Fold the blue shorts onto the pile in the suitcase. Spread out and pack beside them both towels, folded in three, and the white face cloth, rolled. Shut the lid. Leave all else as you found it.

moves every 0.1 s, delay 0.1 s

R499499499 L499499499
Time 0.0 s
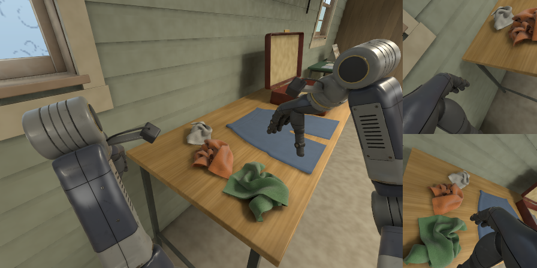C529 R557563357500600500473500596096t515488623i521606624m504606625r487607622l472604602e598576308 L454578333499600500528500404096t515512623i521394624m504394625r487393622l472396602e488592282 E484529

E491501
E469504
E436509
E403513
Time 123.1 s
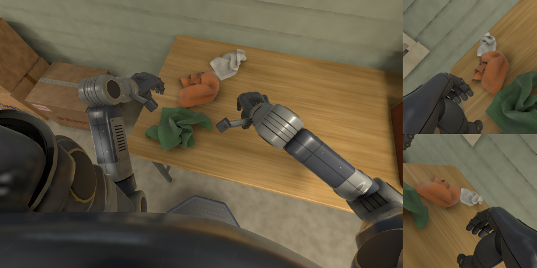C564 R531629330504599512492488599047t515516624i521577626m504577626r487578622l472580609e597610263 L463633350502599511461511409048t515485624i521422625m504422626r487421621l473419609e453630259 E514564

R473514518497499501500t500501500e481499525 L501516510496493501500
R475515517497500501500m500499500r500499500e482499522 L502516509496493500500t500499500i500501500m500501500
R477515515497500501500t500501500e483498518 L501517507496493500500
R479516513497500501500i500499500r500499500l500499500e485498515 L501517506496493500500
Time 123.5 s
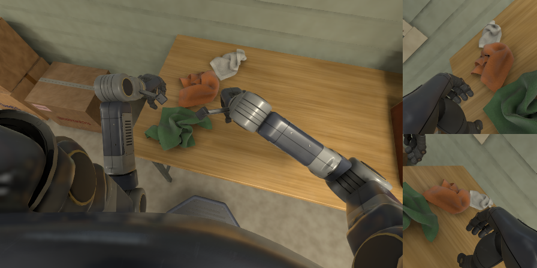C564 R521635337503600507491493599045t515517624i521577626m504577626r487577622l472579609e590609271 L464640353501600505470505405047t515484624i521423625m504423626r487421621l473419609e452630261 E514564

R482517512497500502500t500501500 L501517504497494500500
R484517510498499502500m500499500r500499500 L501517503498495500500i500499500
R487517509498500501500t500501500i500499500 L501518502
R489517507498500501500 L501518501500499500500m500499500
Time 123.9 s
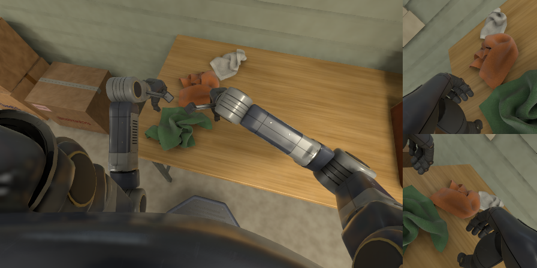C564 R514643342501600502491498600044t515517624i521576626m504576626r488576622l472579609e584609277 L464648355500600500478500403046t515484624i521423625m504423626r487421621l473419609e452630261 E514564

R490518505 L501518501
R492520504 L501517500
R494521503500500500500 L500516500
R495521502e496502501 L500515500
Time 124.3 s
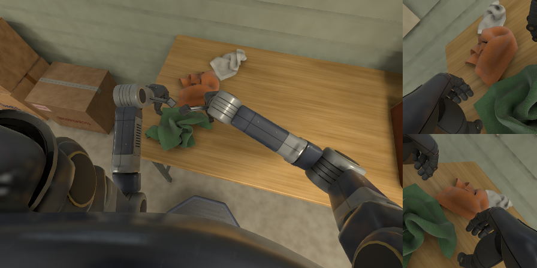C564 R509652345500600500491500600043t515518624i521575626m504575626r488576622l472579609e579610278 L464657356501600500478500402047t515484624i521422625m504422626r487421621l473419609e453630258 E514564

R497520501e497501500 L500514500
R498516501 L500511499
R499509500 L500506499
R500502499
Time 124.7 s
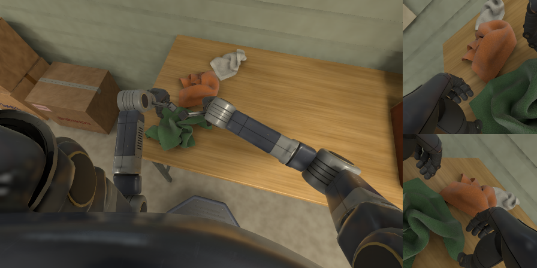C564 R508660346500600500491500600043t515518624i521575626m504575626r488576622l472579609e578611278 L464662356500600500478500402047t515484624i521422625m504422626r487421621l473419609e453629257 E514564

hold
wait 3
L501498499
hold
hold
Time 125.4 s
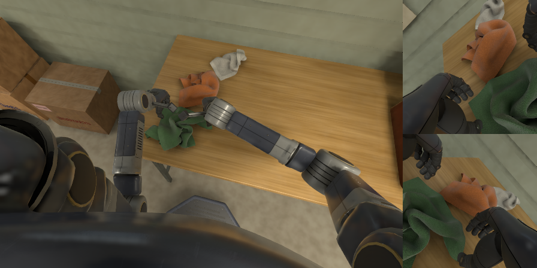C564 R508660346500600500491500600043t515518624i521575626m504575626r488576622l472579609e578611277 L464662356501600500478500402047t515484624i521422625m504422626r487421621l473419609e453629256 E514564

L501499499
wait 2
R500503499 L500502499
R500506499t500499500i500501500m500501500r500501500 L500504498
R500509499 L500506498
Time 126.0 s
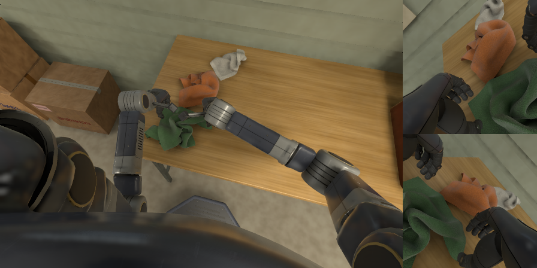C564 R508661346500600500491500600043t515518624i521575626m504575626r488576622l472579609e578611277 L465662356500600500478500402047t515484624i521422625m504422626r487421621l473419609e453629256 E514564

R501511499i500502500l500501500 L500508498
R501511499i500501500m500501500 L501508497
R501511500t500499500i500501500r500501500 L501508497
R500509500 L501507497
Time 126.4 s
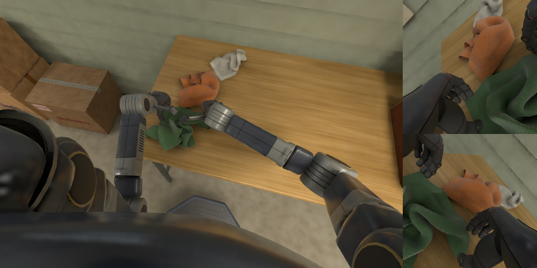C564 R508665346500600500491500600045t515517624i521577626m504577626r487577622l472579609e577612276 L465666356501600500478500402047t515484624i521422625m504422626r487421621l473419609e454629255 E514564

R500507499 L500505498
R500504499 L500502499
hold
R500499499
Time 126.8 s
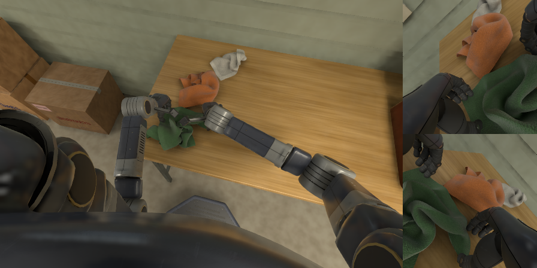C564 R508668346500600500491500600046t515516624i521577626m504577626r487578622l472579609e576613275 L465668355501600500478500402047t515484624i521422625m504422626r487421621l473419609e454629254 E514564

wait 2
R500500499 L500501499
R500501499
R500502499 L500502499
L500502499
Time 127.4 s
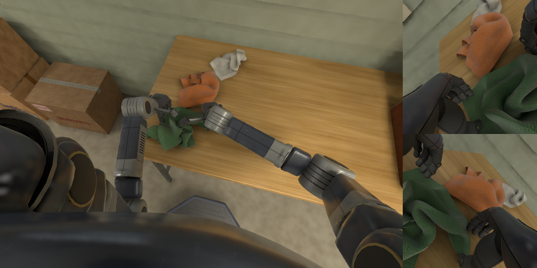C564 R508669346500600500491500600046t515516624i521577626m504577626r487578622l472579609e576613275 L465668355500600500478500402047t515484624i521422625m504422626r487421621l473419609e454629254 E514564

L500503499
R501501499 L501503499
L501502499
R500501499 L500502499
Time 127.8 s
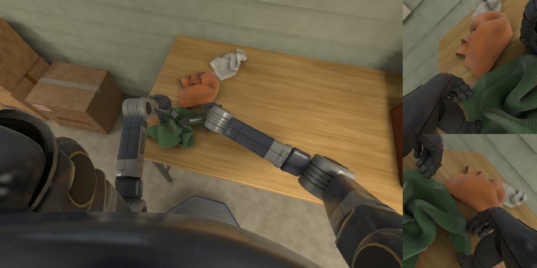C564 R508669346500600500491500600046t515516624i521577626m504577626r487578622l472579609e576613275 L465669356500600501478501402047t515484624i521422625m504422625r487421621l473419609e454629254 E514564

R500501499 L500502499
Rt500501500i500499500m500499500r500497500l500497500 Lt500497500i500503500m500503500r500503500l500503500
R501501499t500507499i500496499m500497499r500493500l500494500 Lt501490499i500505499m500503499r500507500l500507500
R500502499t501513498i500493499m500496499 L500503498t501481497i500510499m500505499
Rt501516497i500491499m500495499l501496500 Lt502476495i500512498m500507499r500505500l500505500
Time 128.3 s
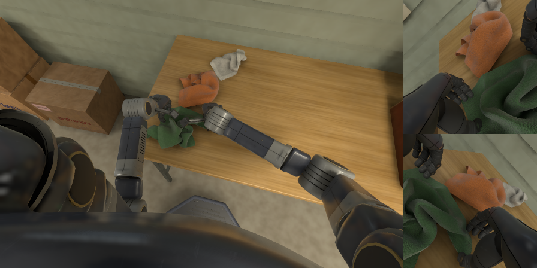C564 R508670346500600500491500600040t515520624i521575625m504575625r487573622l472575609e576613275 L465670356500600501478501402039t515479624i521426625m504425625r487426622l473424609e454629254 E514564

Rt501510498r500497500l501497500 Lt501485497r500504500l500504500
Rt500503500m500497500r500496500l500496500 Lt500497500i500504500m500505500r500506500l500506500
R500501499t500498501i500499500m500498500l500496500 Lt499504501
Rt499496501m500499500r500499500l500499500 Lt499507502i500499501m500501501r500502500l499502500
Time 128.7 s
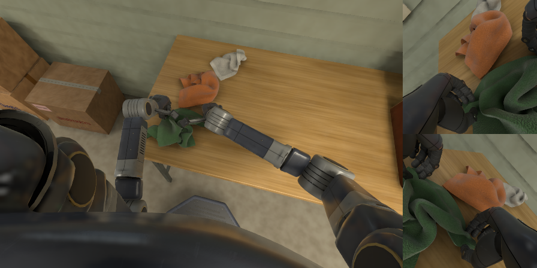C564 R508670346500600500491500600023t516531622i521569624m504571625r487568622l472570609e576613275 L465670356501600501478501402014t516463621i521435624m504431624r487433622l473431609e454629254 E514564

Rt499493502i500502501m500501501r500503500l500503500 Lt499511503i500495501m500498501r500496500l499496500
Rt499492502i500503501m500502501r500505500l500505500 Lt499513503i500493501m500496501r500494500l500494500
R500502499i500504501 Lt499512502i500493501m500496501
Lt500510501i500494501m500496501l500497500
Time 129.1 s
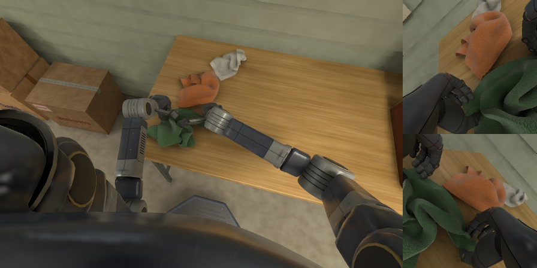C564 R508670346500600501491499600032t515524624i521569625m504571625r487571622l472573609e576613275 L465670356501600501478501402027t515473624i521431625m504430625r487429622l473427609e454629254 E514564

Rt500498500i500504501r500501500l500501500 L500503499t500508501m500497501
Ri500505501 Lt500507501i500496501m500497501
Rt500502500i500502501m500499500r500496500l500496500 Lt500502500i500499500m500499500r500503500l500503500
Rt500502500l500497500 Lt501493499i500504499m500502500r500506500l500506500
Rt501506499i500498500m500498499r500494500l500494500 Lt501485497i500508498m500504499
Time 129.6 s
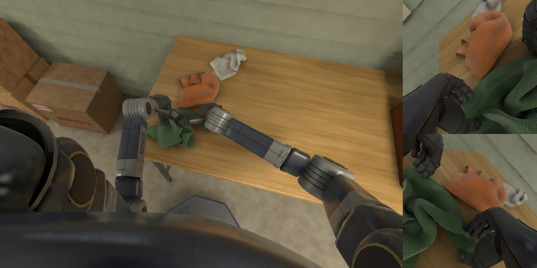C564 R508670347500600501491499600033t515523624i521570625m504572626r487572622l472574609e576613275 L465669356500600501478501402037t515479624i521427626m504428625r487429621l472426609e454629254 E514564

Rt501510498i500495499m500497499r500495500l500495500 Lt502477495i500512498m500506499
Rt501510498i500495499m500497499 Lt502477492i500512497m500507498l500502500
R500501498t501514496i500492498m500496499 Lt502482494i499510498m500507499r500502500l500503500
Rt501518494i500489498m500494499r500498500l500498500 Li499508498m500506499r500504500l500504500
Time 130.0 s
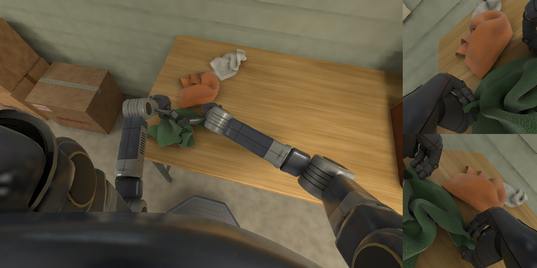C564 R508670347500600501491499600019t516533623i521566624m504568624r487565622l472567610e576613275 L465670356500600501478501402006t517457619i521438623m504434624r487434621l472432609e454629254 E514564

R500501498t502519493i500488497m500493499 L500502498t500492498l500504500
R500501499m500494499r500497500l500497500 Lt500494498m500504499r500504500l500504500
R500502499t501510497r500497500l500497500 Lt499498500i500506499m500502500r500503500l500503500
Rt500505498i500493498m500499500r500497500l500496500 L500503498t499502502i500504500m500501501r500503500l500503500
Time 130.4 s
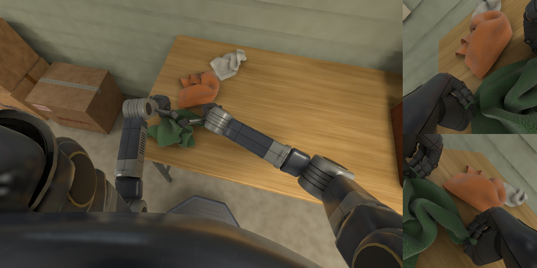C564 R508670346500600500491500600005t516542621i521562624m504562623r487563622l472565610e576614275 L465670356501600501478501402002t517455619i520438624m504438623r487438622l473436609e454629254 E514564

Rt500501500i500495500m500500501r500497500 Lt499505502i501502500
Rt500502500 L500504498t499503502i500503500r500502500l500502500
Rt500504499i499494499m500498500 Lt499501501i500504499m500501500
Rt500509497i499492498m500497499r500498500l500499500 Lt500497499i500505499m500502500
Rt501516493i499488496m500495498l500498500 Lt501488495i500510497m500505499r500501500l500501500
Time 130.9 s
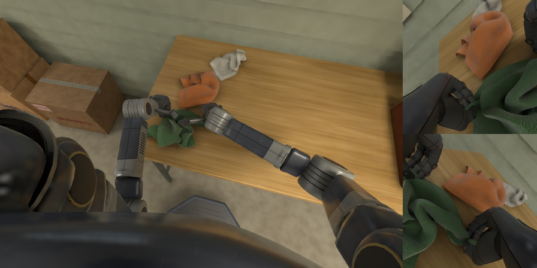C564 R508670347500600501491499600006t516540622i521561625m504561624r487559622l472561609e576614275 L465670356501600501478501402004t517458621i520439625m504439624r487442622l473440609e454629254 E514564

Rt502518492i500487495m500495498 Lt501484493i500512496m501506498
Rt502519491i500486495m501495498 L500503498t501482492i500513495r500501500l500501500
R500501498t502519491 Lt501482492i499513495m500505498r500501500l500501500
R500501498t502520491i499485495m500495498r500499500 L501504498i499514495r500501500l500501500
R500502499l500499500 Lt501482491m500505498r500502500l500501500
Ll500501500
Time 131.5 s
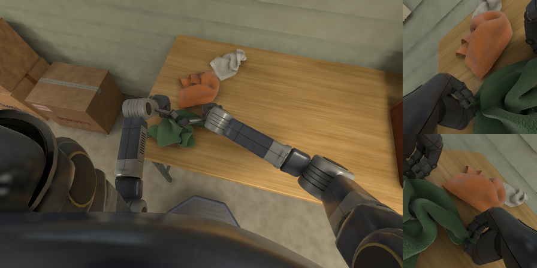C564 R508670347500600501491499600003t517542621i521561625m504559624r488557622l472559609e576614275 L465670356501600501478501402000t517456621i521440624m504442623r487443622l473441609e454629254 E514564

Rt502520491i499484495m501494498r500499500 Ll500501500
Lm500505499
Rl500499500 Li499515495l500501500
Rt502521490i499483494m500494498r500499500 Lt501481491
Rl500499500 Lm501505498r500501500
Rr500499500 L500504498i500515495l500501500
Rt502522490m500493497l501499500 Lm500505498
Li500516494m500505498
Lt501480491
R500501499r500499500 L500503498r500501500
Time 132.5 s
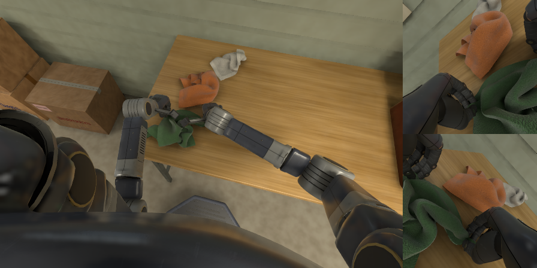C564 R508670347500600501491499600003t517542622i521561625m504558625r488554622l473556609e576614275 L465670356501600501478501402000t517456621i521441625m504444624r487446621l473444609e454629254 E514564

R501497497 L500498497m500505498l500501500
R501491496501500499500 L500493496500500500500m500506498
R501486495502500499500l500499500 L500488495502500500500t501480490
R501483494503500500500i499482493 L499484494503500500500i498517494
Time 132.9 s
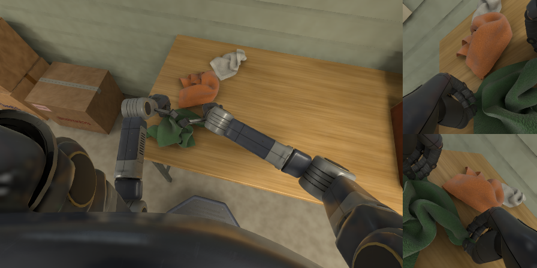C564 R508667345501600501491499600003t517542622i521561626m504558625r488554622l473556609e577614274 L465668355501600501478501402000t517456622i522440625m504445624r487447621l473445609e454629253 E514564

R501482493503500499500 L499482493503500499500t501479490r500501500l500501500
R501481493503500499500 L499480494503500499500
R502480494503500499500 L500480495502500499500i499518493m501505498
R502480493503500499500e506497501 L500479495503500499500r500501500
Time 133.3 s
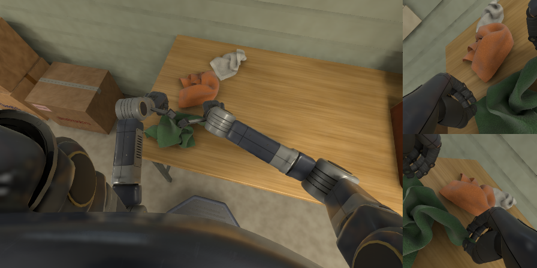C564 R509659343502600506491494599003t517542622i521561626m504558625r488554622l473555609e578614273 L464660353502600506478506403000t517456622i521440626m504445624r487447621l473445609e455629250 E514564

R502478493503500499500 L499477495503500499500l500501500
R503476494503500499500 L499476495503500500500
R503475494503500499500 L500475495504500500500
R504474494504500499500t502522490 L501474495504500499500
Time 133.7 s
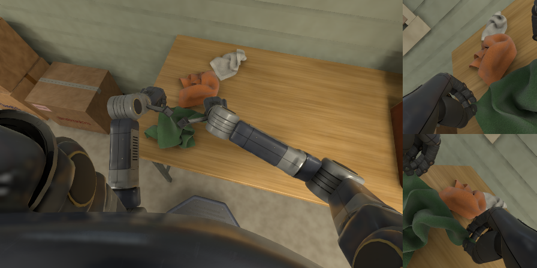C564 R510650341503599511491490599003t517542622i521561626m504558625r488554622l473555609e580613273 L464650351502599511478511403000t517456622i521440626m504445624r487448622l473446609e455629249 E514564

R504472494504500499500 L501473496504501499500
R504471495504501499500e504495506 L501472497504502499500
R504471495505502499500e503494507 L502471497504503499500
R504470495505502499500i499481493e502494507 L502469497505503500500
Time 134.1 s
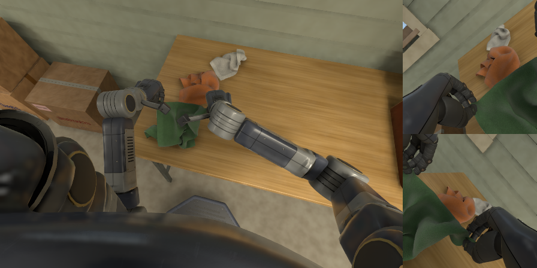C564 R512637339504598517492484598002t516543622i521562626m504558625r488554622l473555609e582612274 L464637350504598517477517404000t517456622i521440626m505445624r487448621l473446609e455629249 E514564

R504468495505502499500e501494508 L502468497505503500500
R505467495505502499500m501492497e501493509 L503467497505503500500
R505467495505502499500r500499500e501492510 L504466497505503500500
R506467495505502499500e500491510 L505467496505504499500
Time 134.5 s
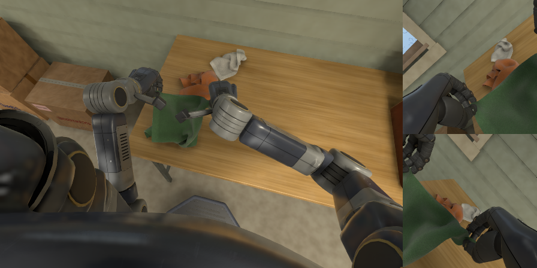C564 R514623337506597524494476597003t517543622i522562626m504559625r488554622l473555609e583609277 L466623350505597524473525407000t517455622i521440626m505445624r487448621l473446609e454629254 E514564

R506467495506502499500e500491511 L505467496506504499500
R506466495506502499500 L505466497506503500500
R507466495505502499500t502522490 L506466497505503500500
R508467496505502499500m500491496 L506467497505503499500
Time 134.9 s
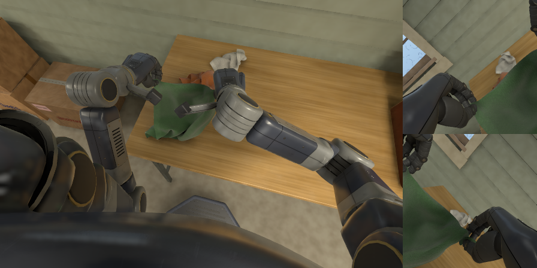C564 R517606336509594533497467594002t517543622i522562626m505559626r488553622l473555609e582604283 L468607349508594533467534412000t517455622i521440626m505445624r487448621l473446609e452629265 E514564

R508468496506502499500i498480493l500499500 L506468497506503499500t501479490
R509468495506502499500e501485512 L507468496506503500500
R510469495506501499500t502522489 L508469496505503500500
R511470497506501499500i499479492r500499500 L509470498505502499500m500506497
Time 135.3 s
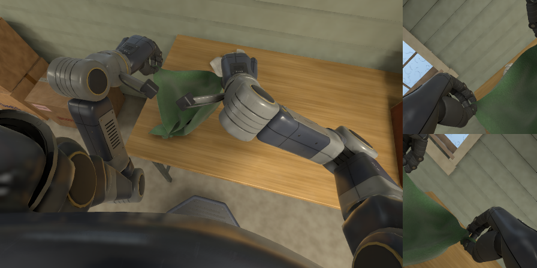C564 R521594335511591540499460592002t516543622i521562627m504559626r488553622l473554609e582600287 L471594348509591540464541416000t518455622i521440626m505445624r487448621l473446609e450628274 E514564

R512471498505501499500m500490496 L510471499505501499500t501479489m500507497
R513472499505501499500 L512471500506500499500r500501500
R515473500506501499500 L514472501506500498500
R516473501506501499500e511486504 L515473502505501498500i498520492
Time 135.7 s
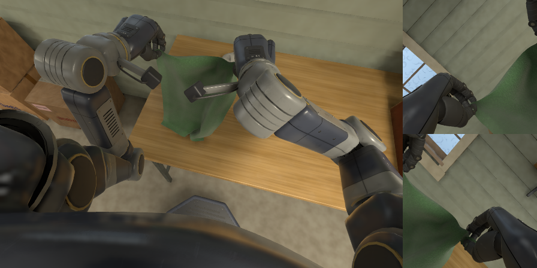C564 R527580335513587548499452588002t516544622i521562627m504559626r488552622l473554609e584593291 L476580349512587548464549420000t517455622i521439626m504445625r487449622l473446609e450623291 E514564

R517474502506501499500 L515474503505501499500
R517475503505501499500 L516475504505500499500
R517476504505501499500 L518477504505500499500
R518477504505501499500 L518477504505501499500
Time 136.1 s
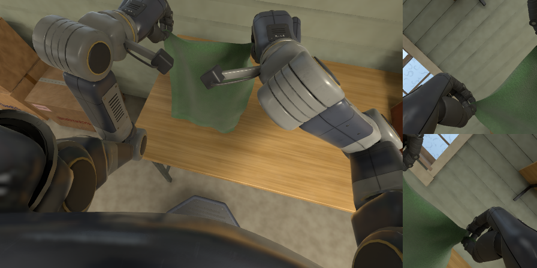C564 R533570336514583554500446584002t516544622i521562627m504559626r488552622l473554609e588589291 L482571351513584553465554424000t516454622i519439626m504445624r487449621l473446609e451617301 E514564

R518478504505501499500 L518478504505501499500
R518479505505501500500 L517479505505500499500
R517480505505501500500 L518481505505500499500
R517481505505501499500e514494494 L518482505504500499500
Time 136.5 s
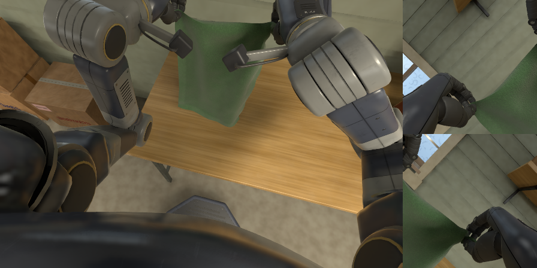C564 R542560340516579560501439579002t516544622i521562627m504560626r488552622l473554609e593585290 L491560354515579560465561429000t516454622i519439626m504445624r487449621l473446609e456610311 E514564

R517483505504501499500e513494494 L517482505504501499500
R516484505504500500500l500499500e513497492 L516483505504501499500
R515484505504500500500e511498493 L515485505504500499500
R515485505504501499500 L514486504504500499500
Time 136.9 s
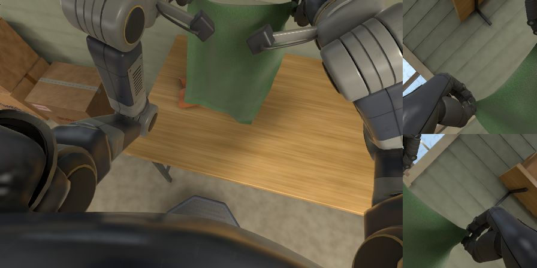C564 R549553342517575564501435576002t516544622i521562627m504560626r488552622l473554609e598583288 L498554356516576563465564432000t516454622i519439626m504445624r487449621l473446609e459605315 E514564

R514487504504501499500 L513487504503500499500
R512488504503500500500 L513489504503500500500e503492506
R511489504503500500500 L512490503503500500500
R509491503 L509491503503501499500
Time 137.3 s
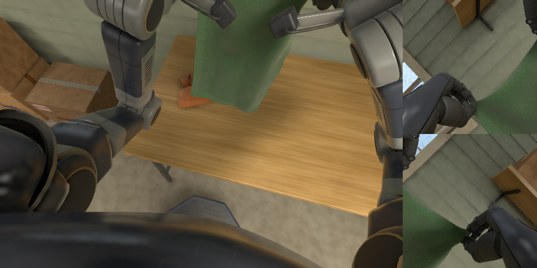C564 R555548345518572567501432573002t516544622i521563627m504560627r488552622l473553609e601583285 L504549359516573567465567435000t516454622i519439626m504445624r487449621l473446609e462601318 E514564

R506495501502500500500 L506494501
hold
hold
hold
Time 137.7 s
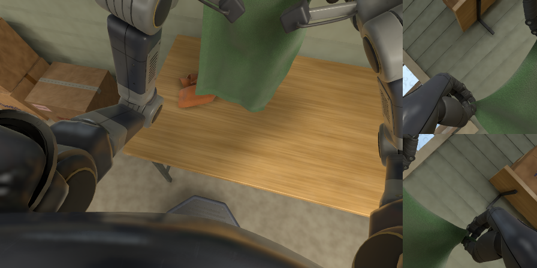C564 R557546346518571568500431572002t516544622i521563627m504560627r488552622l473553609e602583284 L506547360518571568465569436000t516454622i519439626m504445624r487449621l473446609e463600319 E514564

hold
hold
R499500498 L498500498
hold
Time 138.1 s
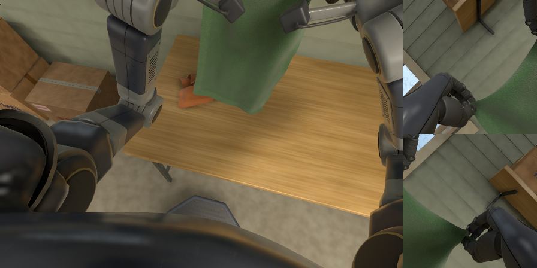C564 R557546346518571568500431572002t516544622i521563627m504560627r488552622l473553609e602583284 L506547360518571568465569437000t516454622i519439626m504445624r487449621l473446609e463600319 E514564

hold
hold
hold
R499499499
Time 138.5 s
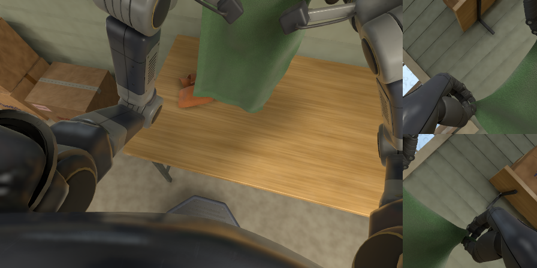C564 R557546346518571568500431572002t516544622i521563627m504560627r488552622l473553609e602583284 L506547360518571568465569437000t516454622i519439626m504445624r487449621l473446609e463600319 E514564

hold
hold
E494492
E479469
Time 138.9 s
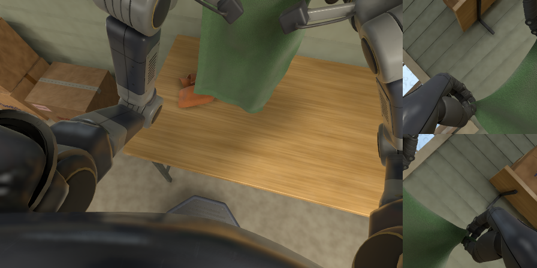C564 R557546346518571568500431572002t516544622i521563627m504560627r488552622l473553609e602583284 L506547360518571568465569436000t516454622i519439626m504445624r487449621l473446609e463600319 E514564

E460442
E448424
E451427
E467450
